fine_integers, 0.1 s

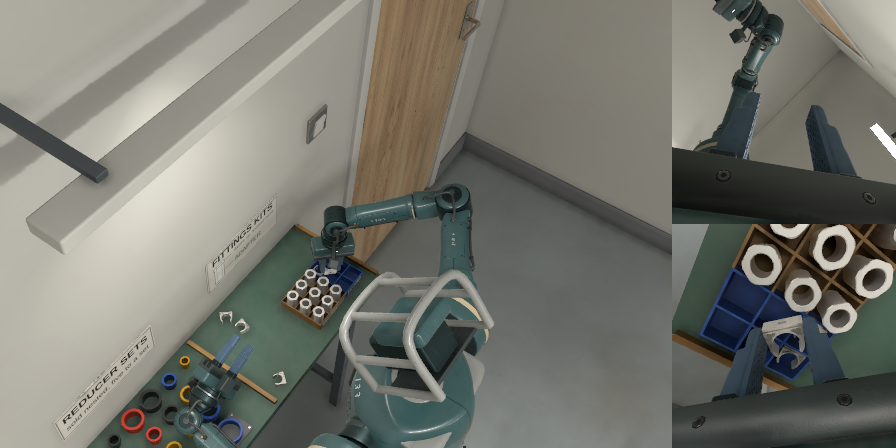R 437 -354 85, 0 0 -100, 69 72 0, 33. L 445 30 200, -1 -94 34, 47 29 83, 42. Base. Camera -111 683 1764, 29 -55 -78, -83 -55 8
43672,-35436,8463,-11673,-29144,31,3314,44458,2990,20022,12042,2963,-4330,4187,0,0,0

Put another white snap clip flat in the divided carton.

43557,-36156,8363,-17132,-26303,24,2911,44464,3002,20010,12038,2965,-4331,4187,-14,-12,-1
